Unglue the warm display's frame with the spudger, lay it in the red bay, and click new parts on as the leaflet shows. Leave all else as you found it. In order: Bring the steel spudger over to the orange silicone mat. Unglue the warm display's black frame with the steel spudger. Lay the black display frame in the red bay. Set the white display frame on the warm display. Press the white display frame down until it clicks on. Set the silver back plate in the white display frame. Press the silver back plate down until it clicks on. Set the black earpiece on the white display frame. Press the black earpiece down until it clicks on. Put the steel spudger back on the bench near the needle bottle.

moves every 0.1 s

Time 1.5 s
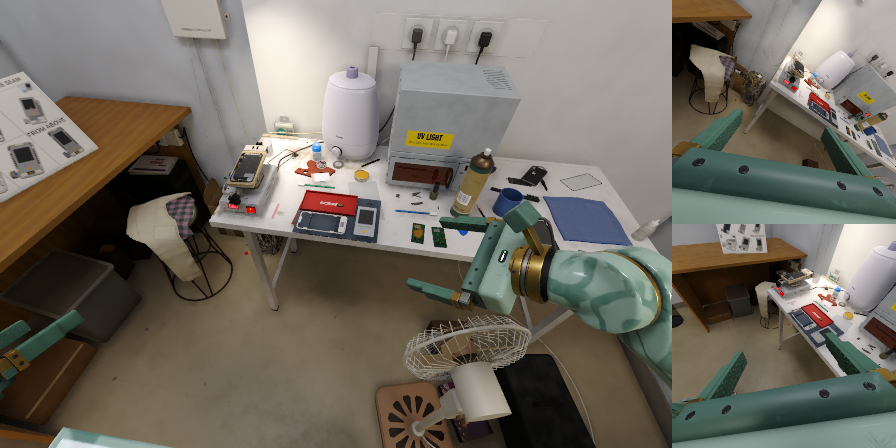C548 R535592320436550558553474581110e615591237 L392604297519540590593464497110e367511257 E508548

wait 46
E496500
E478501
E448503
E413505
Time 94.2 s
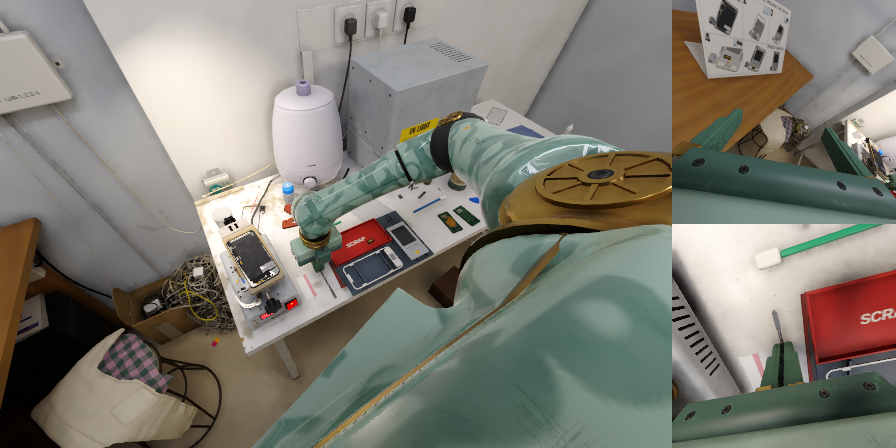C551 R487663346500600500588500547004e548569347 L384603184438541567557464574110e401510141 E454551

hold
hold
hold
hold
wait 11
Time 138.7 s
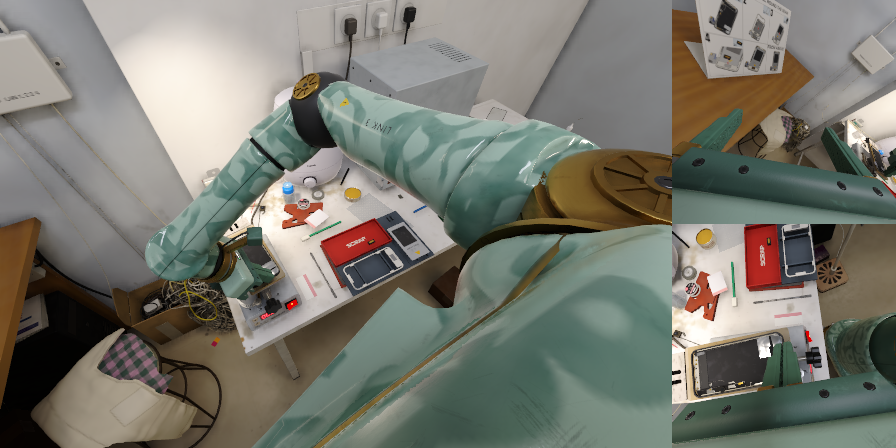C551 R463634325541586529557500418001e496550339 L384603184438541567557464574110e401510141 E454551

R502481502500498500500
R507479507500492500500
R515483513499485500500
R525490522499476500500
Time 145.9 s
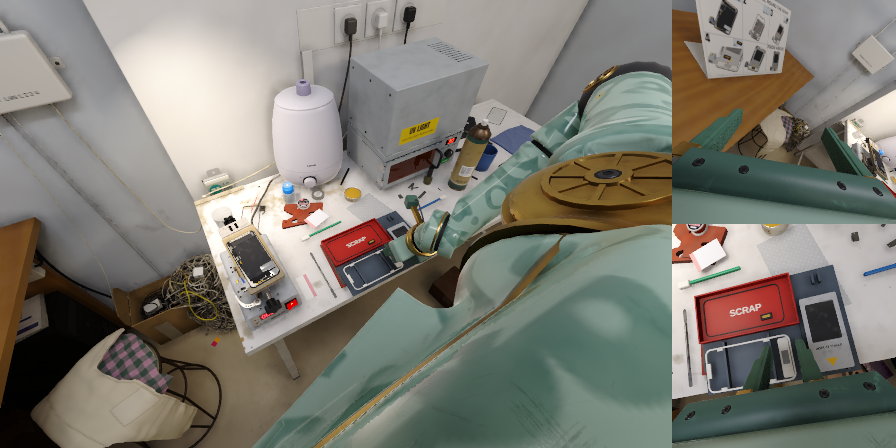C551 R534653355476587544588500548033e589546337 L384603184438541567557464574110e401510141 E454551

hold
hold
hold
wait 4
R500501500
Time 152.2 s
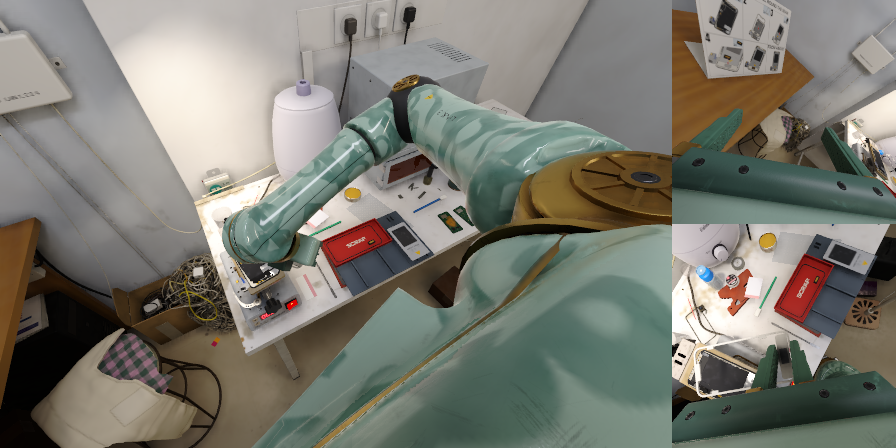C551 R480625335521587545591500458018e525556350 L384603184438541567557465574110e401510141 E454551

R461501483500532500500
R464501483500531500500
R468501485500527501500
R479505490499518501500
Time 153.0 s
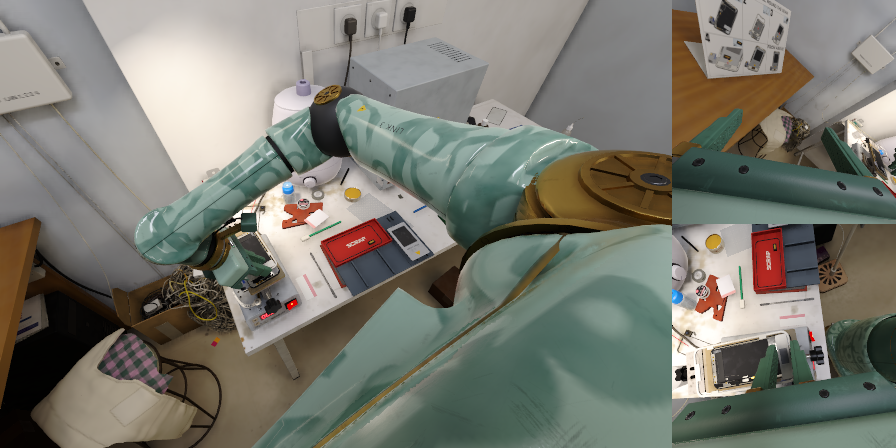C551 R462628327541587528558500418018e501555341 L384603184438541567557465574110e401510141 E454551

hold
hold
hold
hold
hold
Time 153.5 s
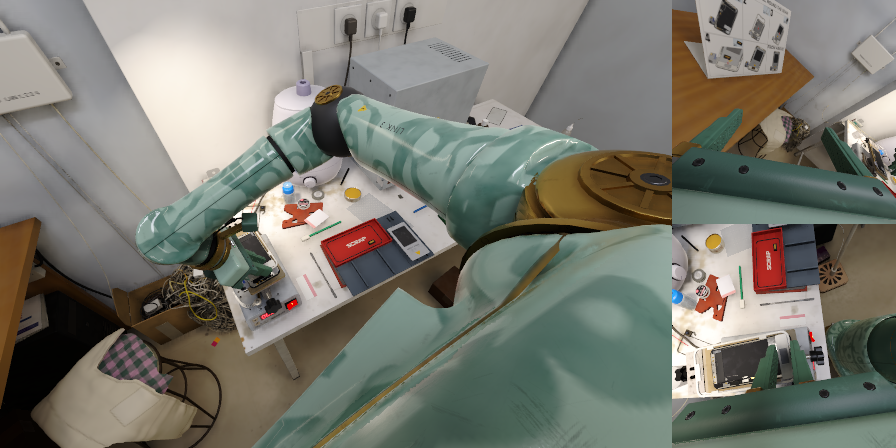C551 R462628327541587528558500418018e501555341 L384603184438541567557464574110e401510141 E454551

hold
hold
hold
hold
hold
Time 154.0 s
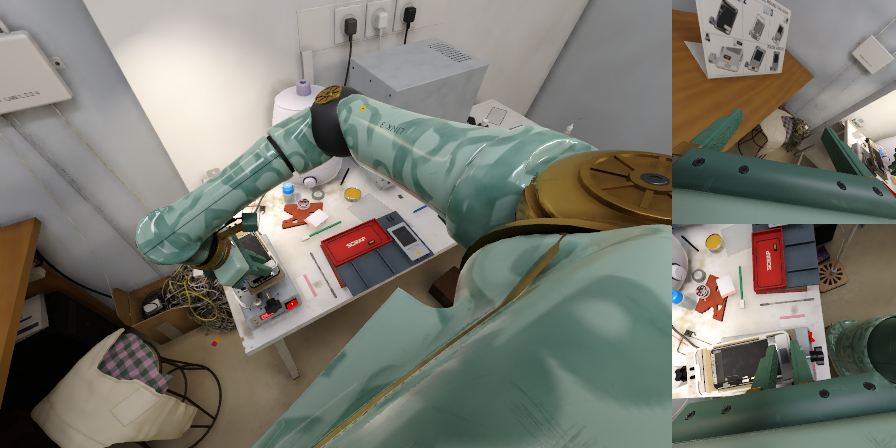C551 R462628327541587528558500418018e501555341 L384603184438541567557464574110e401510141 E454551

hold
hold
hold
hold
R500506500
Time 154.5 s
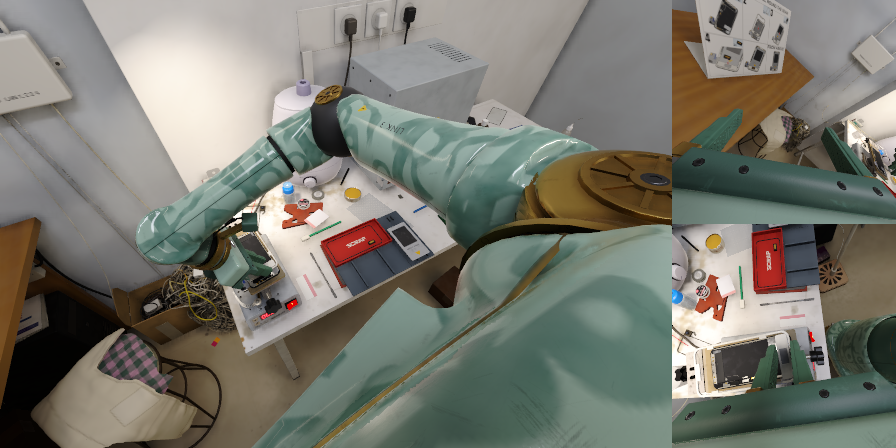C551 R462628327541587528558500418018e501555341 L384603184438541567557464574110e401510141 E454551

R501512500
R501514499
R501511499501500500500
R501508500
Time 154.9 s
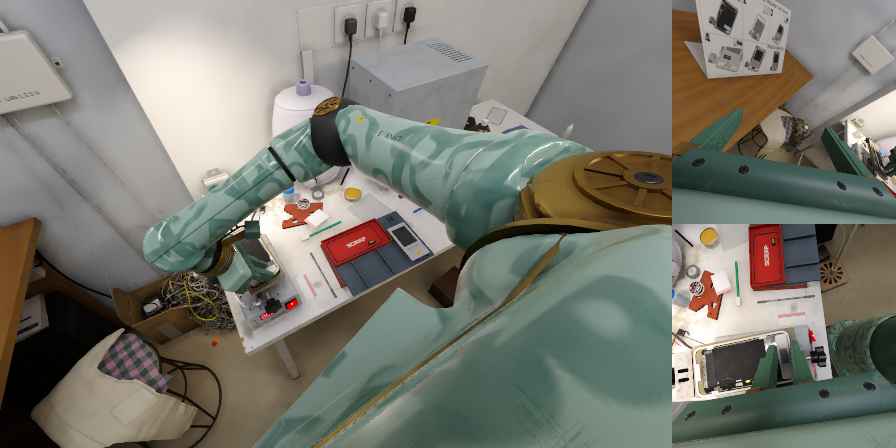C551 R462633327541587529558500418018e501559339 L384603184438541567557464574110e401510141 E454551

R500505500
hold
R500501500500500500511
hold
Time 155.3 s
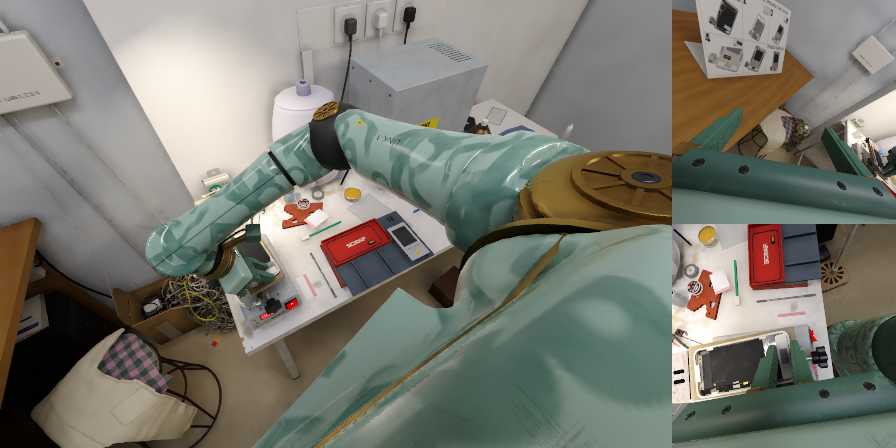C551 R462635327541586529558500418020e501560339 L384603184438541567557464574110e401510141 E454551

hold
hold
hold
hold
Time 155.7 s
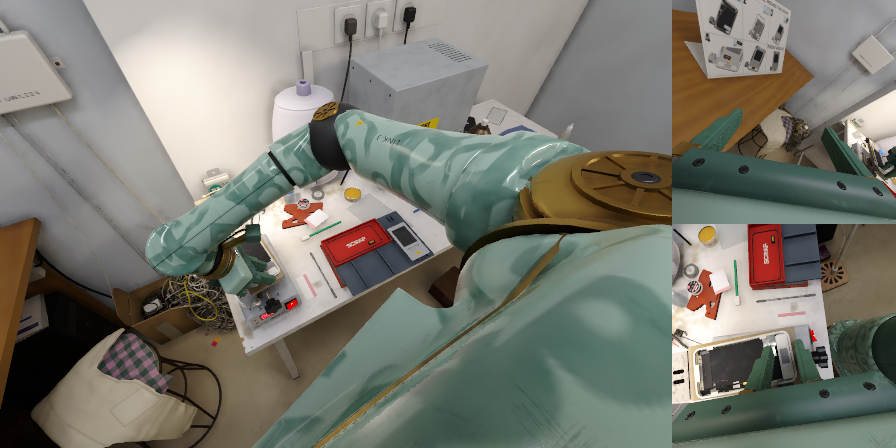C551 R462635327541586529558500418029e501560339 L384603184438541567557464574110e401510141 E454551

hold
hold
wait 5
R500492501500499500500
R499485502500495500505
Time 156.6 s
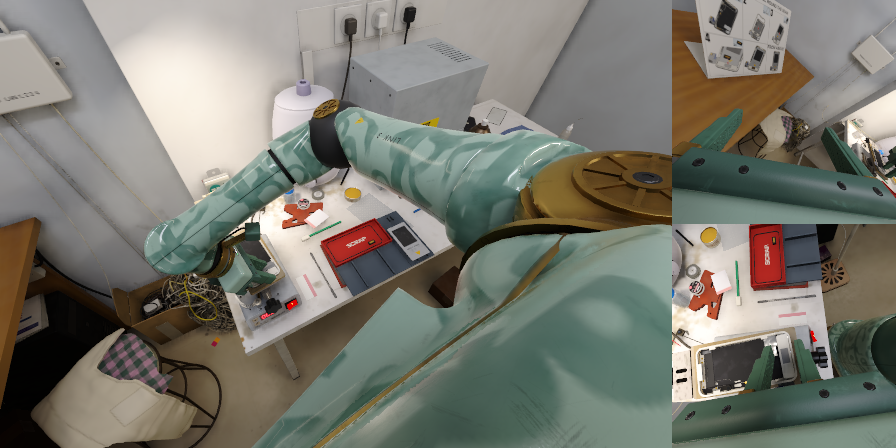C551 R462633327541587529559500419033e501559339 L384603184438541567557464574110e401510141 E454551

R496487506500484500500
R494494510501473500505
R492499512501465500500
R490499513501462500505
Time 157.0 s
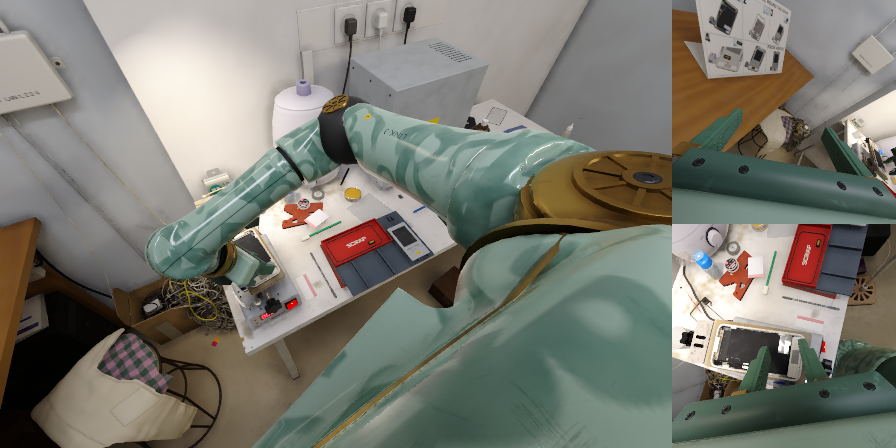C551 R459631331526586544586500449045e504559341 L384603184438541567557464574110e401510141 E454551

R490499513502461500500
R490500512502460501506
R489500511501460501500
R489499510501460500505
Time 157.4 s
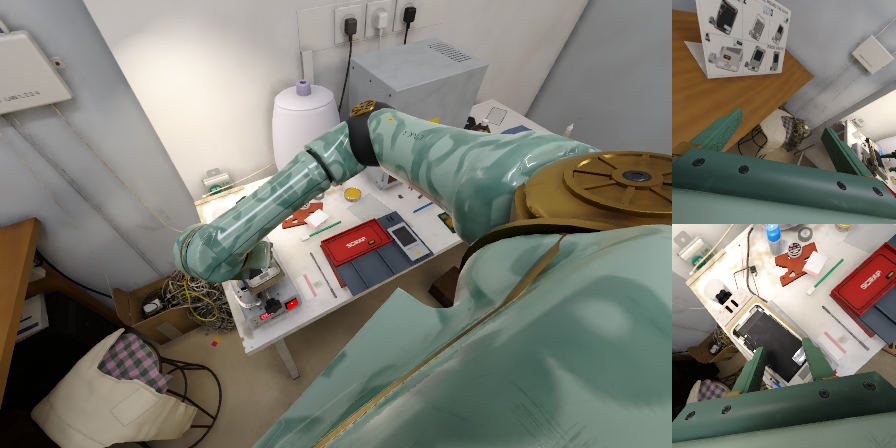C551 R455630337497585552600501504056e513563345 L384603184438540567557464574110e401510141 E454551

R489499510502460500500
R490500509502462501503
R492501507501468501500
R495502504500477500500
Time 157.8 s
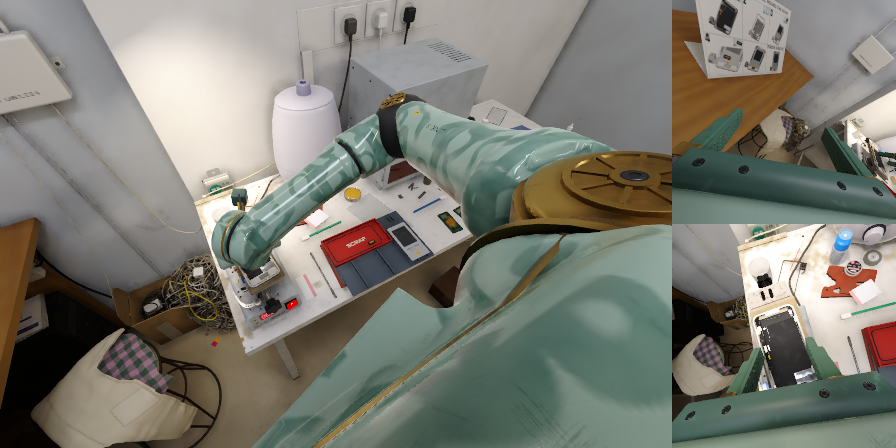C551 R451631340472584547586500551058e525562348 L384603184438540567557464574110e401510141 E454551

R497506502500487500500
R499511500
R500512500
R500510500
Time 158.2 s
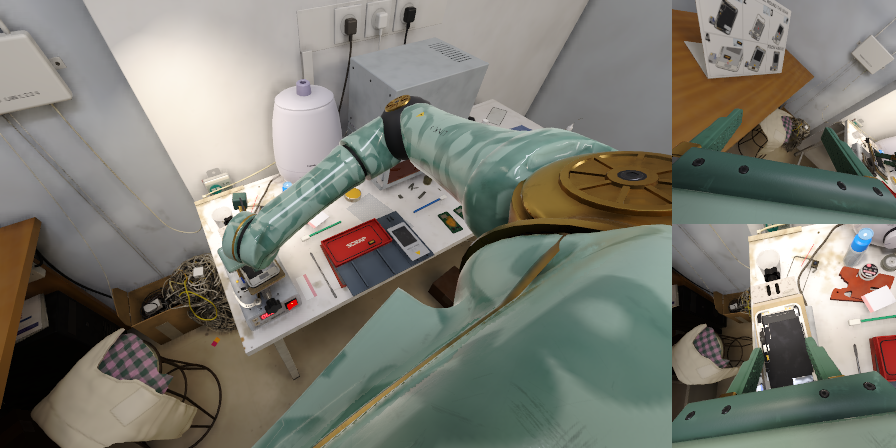C551 R450634340469584545582500557058e527563349 L384603184438540567557464574110e401510141 E454551

R501508500
R501510500
R501511500499500499500
R501510500
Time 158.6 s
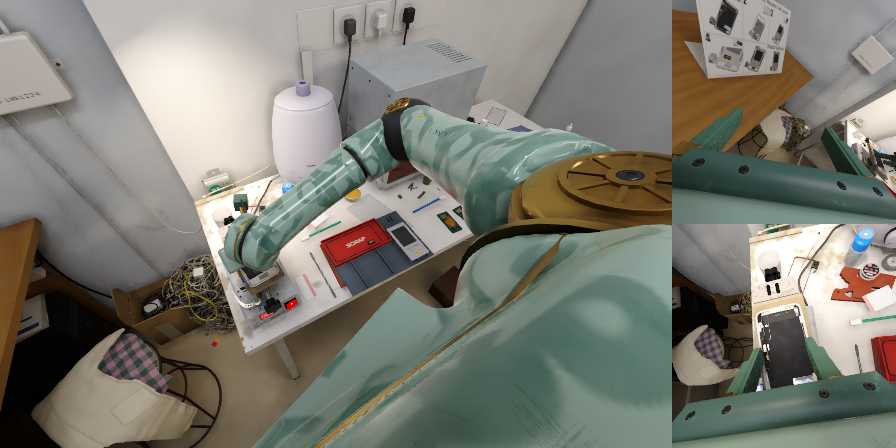C551 R450635341467583545582501557058e526564349 L384603184438540567557464574110e401511141 E454551

hold
hold
hold
hold
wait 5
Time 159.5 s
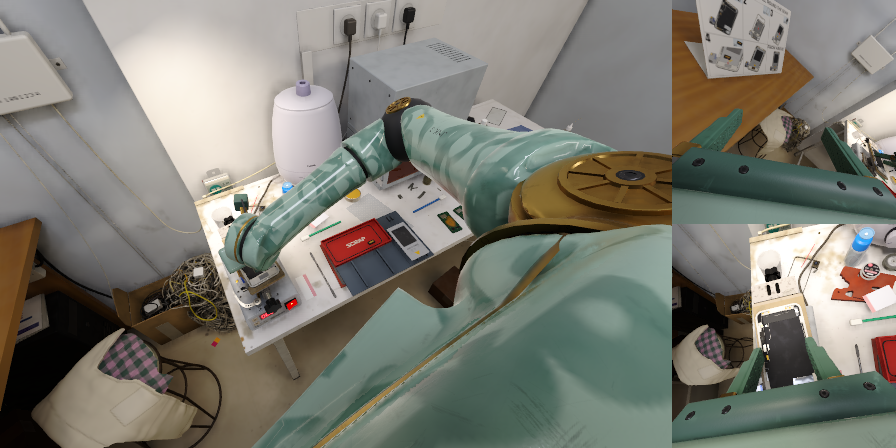C551 R450635341467583545582501557058e527564349 L384603184438540567557464574110e401511141 E454551

hold
hold
hold
hold
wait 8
